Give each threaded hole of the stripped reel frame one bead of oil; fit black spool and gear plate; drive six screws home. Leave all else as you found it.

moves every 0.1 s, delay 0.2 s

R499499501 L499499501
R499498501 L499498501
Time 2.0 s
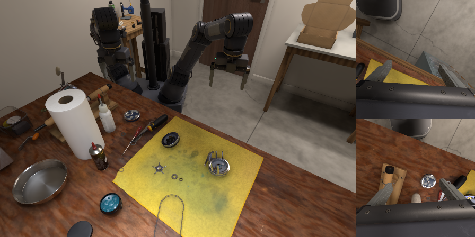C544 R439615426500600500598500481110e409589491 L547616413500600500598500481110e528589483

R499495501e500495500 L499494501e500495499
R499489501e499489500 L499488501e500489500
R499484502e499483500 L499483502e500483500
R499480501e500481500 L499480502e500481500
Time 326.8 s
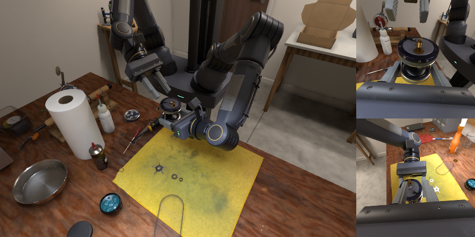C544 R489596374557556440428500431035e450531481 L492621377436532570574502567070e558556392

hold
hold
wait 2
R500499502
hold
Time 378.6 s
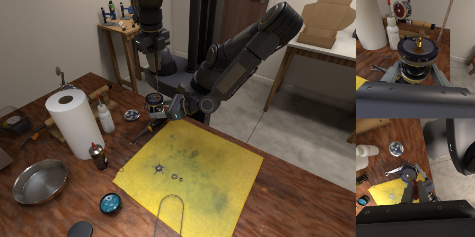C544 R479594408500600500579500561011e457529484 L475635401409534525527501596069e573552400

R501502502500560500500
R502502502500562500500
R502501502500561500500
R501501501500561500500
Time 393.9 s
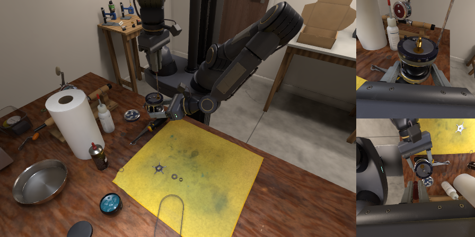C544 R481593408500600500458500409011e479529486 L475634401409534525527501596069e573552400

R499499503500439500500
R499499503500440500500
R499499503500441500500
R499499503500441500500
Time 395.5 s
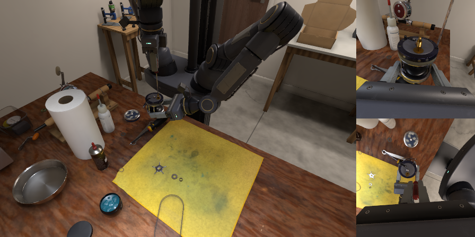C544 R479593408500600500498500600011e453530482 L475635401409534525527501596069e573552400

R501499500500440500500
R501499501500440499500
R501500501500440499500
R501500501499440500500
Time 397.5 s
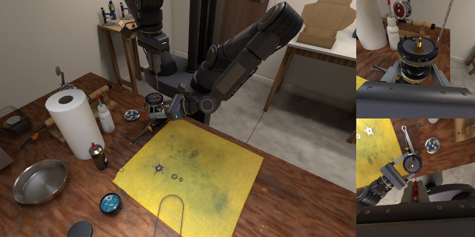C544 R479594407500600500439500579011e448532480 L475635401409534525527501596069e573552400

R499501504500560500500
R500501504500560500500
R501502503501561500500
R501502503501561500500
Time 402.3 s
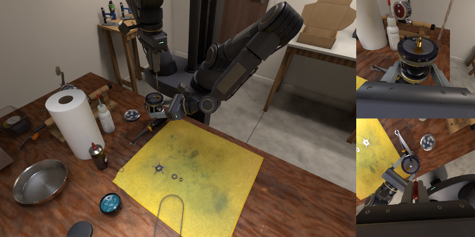C544 R479593407500600500437500578011e450532480 L475635401409534525527501596069e573552400

R501499502500441499500
R501499502500444500500
R501499502499465500500
hold
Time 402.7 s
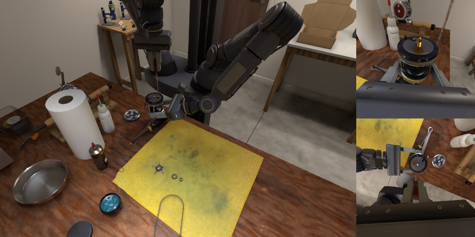C544 R480593407500600500400500499011e445534478 L475635401409534525527501596069e573552400

R500499502500498500500
hold
R500500501
hold
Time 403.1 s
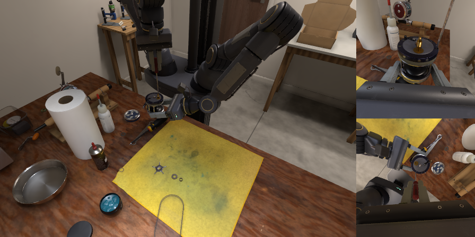C544 R480593407500600500403500478011e444535477 L475635401409534525527501596069e573552400

R500503501
R500506502500504500500
R499505502500524500500
R498502502500545500500
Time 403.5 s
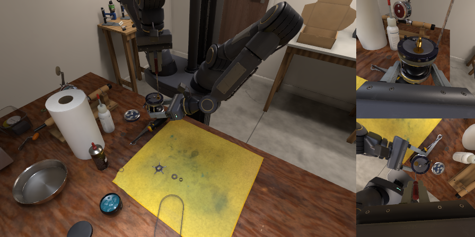C544 R480594407500600500402500478011e444535477 L475635401409534525527501596069e573552400

R498501502500555500500
R498501502500556500500
R498502502500557500500
R498502503500558500500
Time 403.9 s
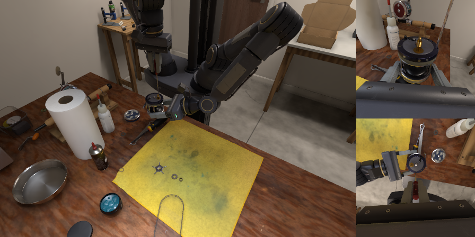C544 R480594407500600500409500541011e446533478 L475635401409534525527501596069e573552400

R499502503500558500500
R499502503500558500500e514494506
R499502503500558500500
R500502504500558500500
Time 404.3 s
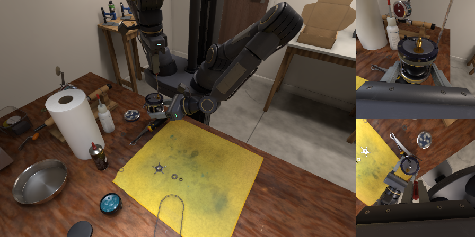C544 R479594407500600500470500595011e450531481 L475635401409534525527501596069e573552400

R500502504500558500500
R500502504500558500500
R501502503500558500500
R501502503500559500500
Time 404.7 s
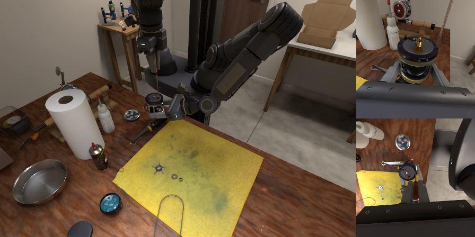C544 R479594408500600500551500586011e456529483 L475635401409534525527501596069e573552399

R501502502500558500500
R501502502501557500500
R501502502501558500500
R501501502500554500500
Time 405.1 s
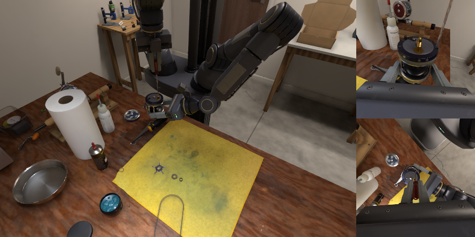C544 R480594408500600499598500517011e461528485 L475635401409534525527501596069e573552399

R501498503500534500500
R500495503500512500500
R500495502
Re504501500
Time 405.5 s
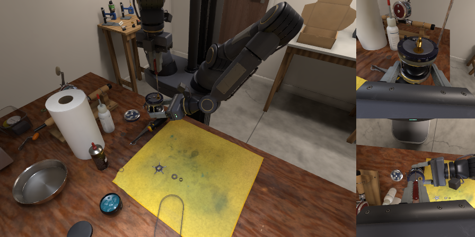C544 R480594409500600500590500457011e465528486 L475634402409534525527501596069e573552400

hold
hold
R499496502500480500500
R498493502500459500500
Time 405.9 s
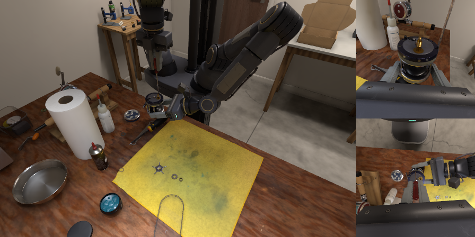C544 R480593409500600500590500457011e466528486 L475634401409534525527501596069e573552400

R497491501500452500500
R497491501500450500500
R492494502500450500500
R486498502500450500500
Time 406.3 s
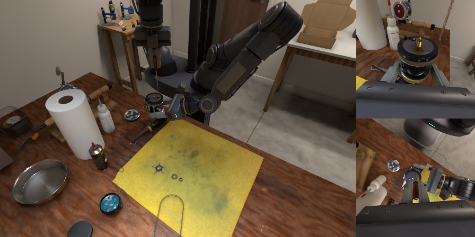C544 R480590409500600500599500512011e463528485 L475635401409534525527501596069e573552400

R485502501500450500500
R490504501500454500500
R496502501500471500500
R499500502
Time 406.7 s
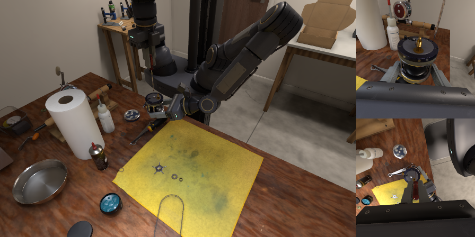C544 R475590408500600500565500576011e456529485 L475635401409534525527501596069e573552400

hold
hold
R499503501
R499507502
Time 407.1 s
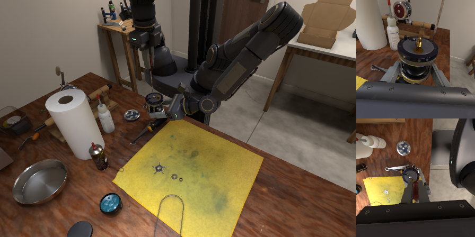C544 R474591409500600501551500586011e454529484 L475635401409534525527501596069e573552400

R499508502
R500505502499504500500
R501502502499524500500
R501501503500547500500e513497503
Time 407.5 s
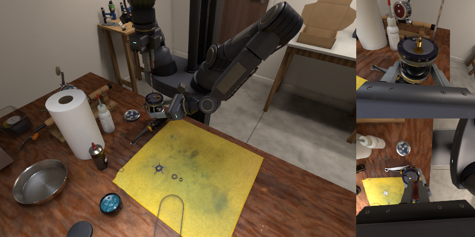C544 R474593409500600500552500586011e454529484 L475635401409534525527501596069e573552400

R501501502500559500500
R502501502500561500500
R502501502500561500500
R502501502499561500500
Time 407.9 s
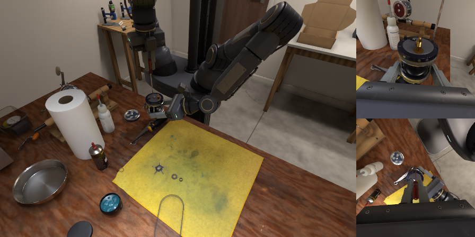C544 R474594409500600500589500545011e458528485 L475635401410534525527501596069e573552400

R502501501499560500500
R502501501500561500500
R501501500500560500500
R501501500500560500500e519500500
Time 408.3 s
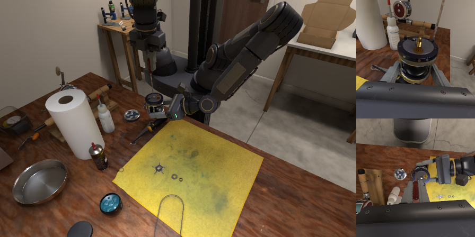C544 R475594409500600500585500448011e464528487 L475635401409534525527501596069e573552400

R501501500499560500500
R501501500499562500500
R500501500500561500500
R500501500500561500500
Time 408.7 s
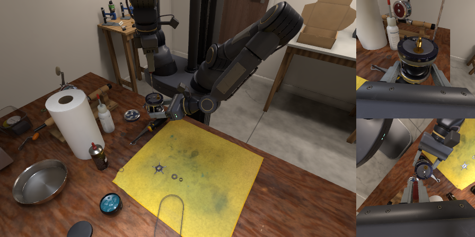C544 R475594408500600500513500401011e471527487 L475635401410534525527501596069e573552400

R500501500500561500500
R499501500500562500500
R499501500500562500500
R499501501500556500500e522507497
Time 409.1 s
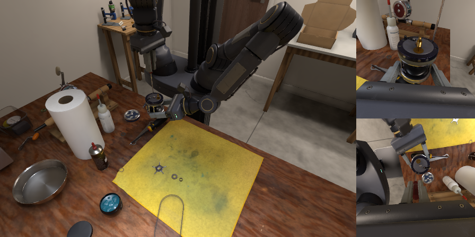C544 R475594408500600500430500428011e478529486 L475635401409534525527501596069e573552400

R499498501500537500500
R500495501500509500500
R501495502500478500500
R501497503500453500500
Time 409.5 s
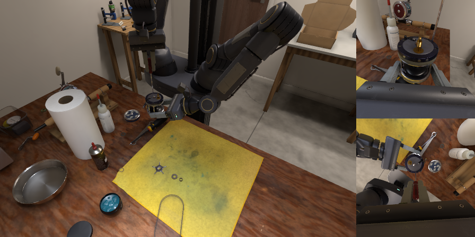C544 R475593407500600500401500484011e485531485 L475634402409534525527501596069e573552400

R501499503499441500500
R501500503499440500500
R501499503500440500500
R500499503500439500500
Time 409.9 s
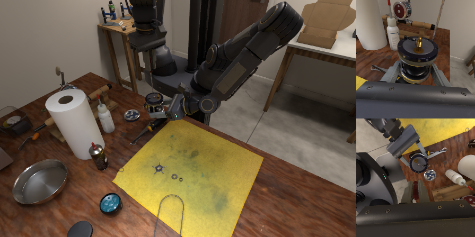C544 R475592408500600500433500426011e480529486 L475634401409534525527501596069e573552400

R500499503500439500500
R500499503500441500500
R499499503500441500500
R498499503500439500500
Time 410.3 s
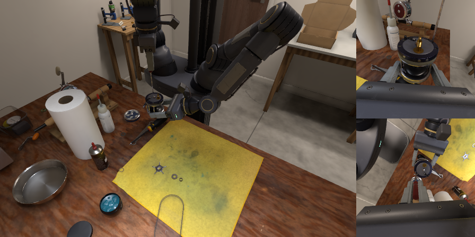C544 R476592408500600500516500401011e472528487 L475635401409534525527501596069e573552400

R498500503500439500500
R499499503500441500500e489500498
R499499502500441500500
R499499502500440500500
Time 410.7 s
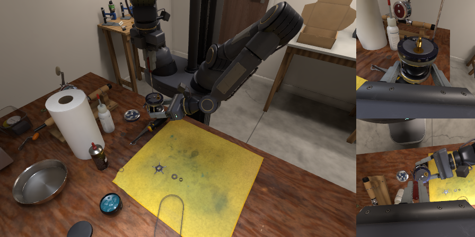C544 R475592409500600500587500451011e464527487 L475635401409534525527501596069e573552400

R497500501500440500500
R497499501500440500500
R498499501500441500500
R499499501500440500500
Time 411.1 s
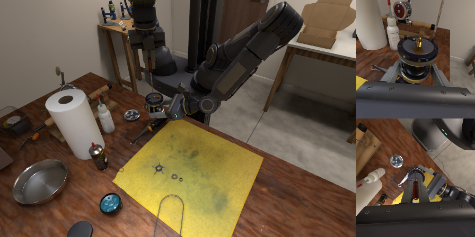C544 R474592409500600500593500538011e459528486 L475635401409534525527501596069e573552400

R499499500500439500500
R500499500500439500500
R500500500500441500500
R500500500499439500500e492504496
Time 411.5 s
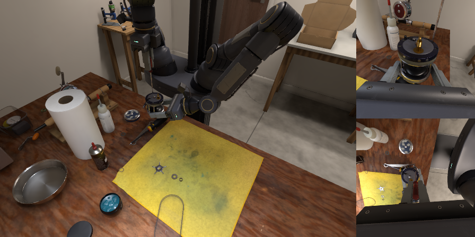C544 R474592408500600500529500596011e453529484 L475635401409534525527501596069e573552400

R500499500499440500500
R501499500500440500500
R501499500500440500500
R501500501500439500500
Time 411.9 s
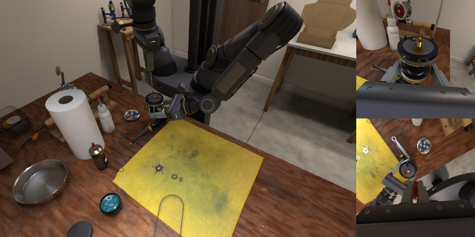C544 R474592408500600500443500582011e449531482 L475635401409534525527501596069e573552400

R501499502500439500500
R502499502500444500500
R501499501500464500500
hold
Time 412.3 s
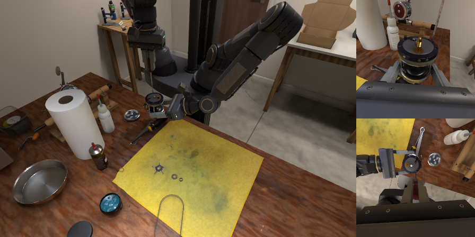C544 R475592407500600500400500507011e444533480 L475635401409534525527501596069e573552400

hold
hold
R500503502
R500505502500504500500
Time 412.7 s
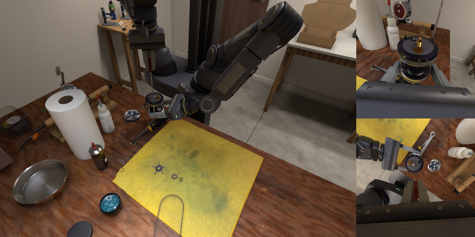C544 R475592407500600500401500486011e443534479 L475635401409534525527501596069e573552400

R499504502500524500500
R498502502500547500500
R498501503500558500500
R498501503500560500500
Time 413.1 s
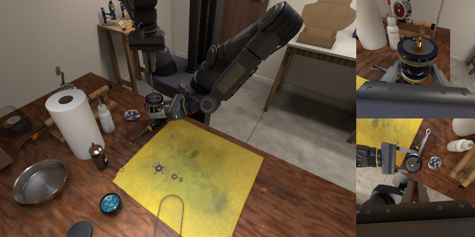C544 R475594407500600500401500510011e443534479 L475635401410534525527501596069e573552400

R498501503500560500500e513493506
R499501503500561500500
R499501503500562500500
R499501503500561500500
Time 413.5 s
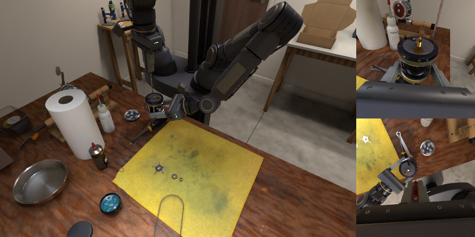C544 R474594408500600500445500583011e448531482 L475635401410534525527501596069e573552400

R500501504500561500500
R501501504499561500500
R501501504499562500500
R501501503500562499500
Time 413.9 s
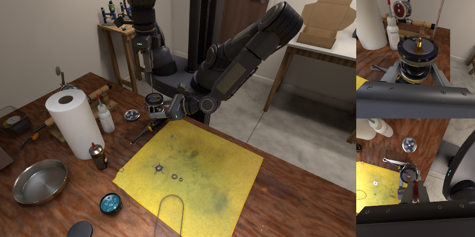C544 R474594408500600500530500595011e453529484 L475635401410534525527501596069e573552400

R501501502500561499500
R501501502500561500500
R502501502500562500500e517498503
R502501502499561500500
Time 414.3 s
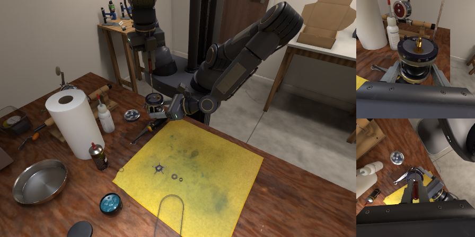C544 R474594409500600500594500535011e457528485 L475635401409534525527501596069e573552400

R502501501499561500500
R501501501500561500500
R501501500500561500500
R501501500499560500500
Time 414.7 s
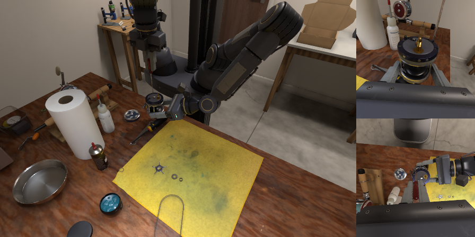C544 R475594409500600500585500448011e464527487 L475635401409534525527501596069e573552400

R500501500499561500500
R500501500499562500500
R500501500500561500500e521503498
R500501500500560500500
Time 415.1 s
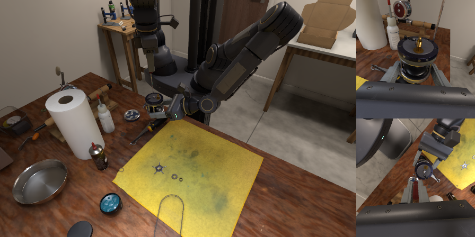C544 R475594408500600500512500401011e470527487 L475635401409534525527501596069e573552400

R499501500500560500500
R499501500500561500500
R499501501500561500500
R499501501500556500500
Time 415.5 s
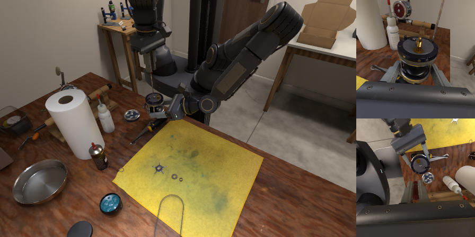C544 R475594408500600500430500428011e478529486 L475635401410534525527501596069e573552400

R499498502500537500500
R500495502500510500500
R500496502500478500500
R500498502500453500500
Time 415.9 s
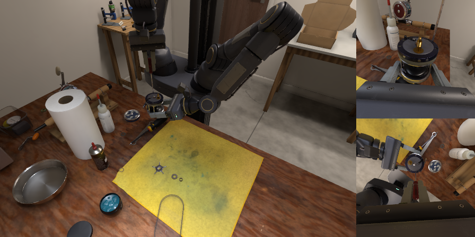C544 R475593408500600500401500484011e485530485 L475634401409534525527501596069e573552400

R500499502499443500500
R501498503499440500500
R501499504500440500500e485497501
R500499503500441500500e486498500
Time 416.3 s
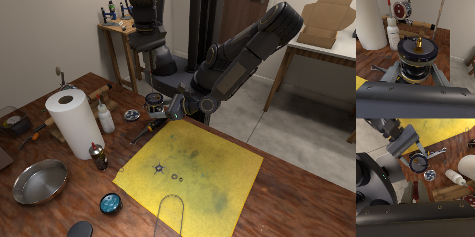C544 R475593408500600500434500425011e479529486 L475635401409534525527501596069e573552400

R500499503500441500500
R500499503500440500500
R499500503500441500500
R498499503500441500500
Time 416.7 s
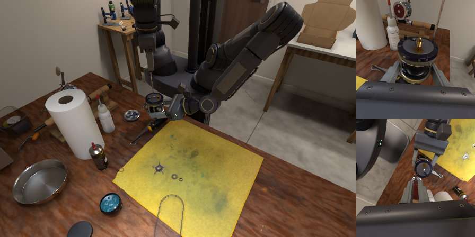C544 R476592408500600500517500401011e472528487 L475635401409534525527501596069e573552400

R498499503500440500500
R498499503500439500500
R498500502500439500500
R499499502500440500500
